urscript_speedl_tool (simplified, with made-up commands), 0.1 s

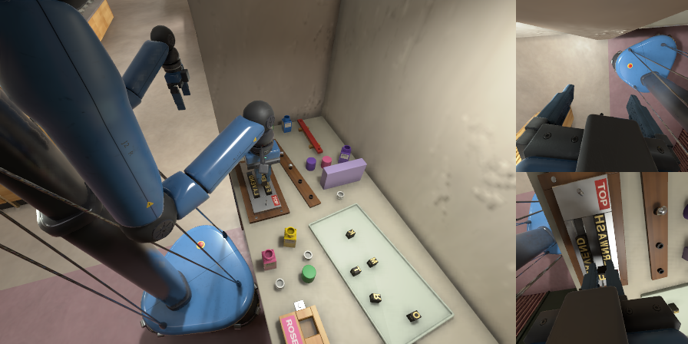R -16 551 462, 1 100 -1, 97 0 25, 17. L -325 486 828, 1 100 1, 1 1 -100, 94. Base. Camera 629, -4 75 66, 100 6 0

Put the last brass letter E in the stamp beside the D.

right: speedl(in_tool([0.195, -0.083, 0.008, 0.00, 0.00, 0.00]), a=5)
right: rq_move(255)
left: speedl(in_tool([0.000, 0.000, 0.000, 0.00, 0.00, 0.00]), a=5)
left: rq_move(0)
set_base([0.000, 0.000, 0.00])
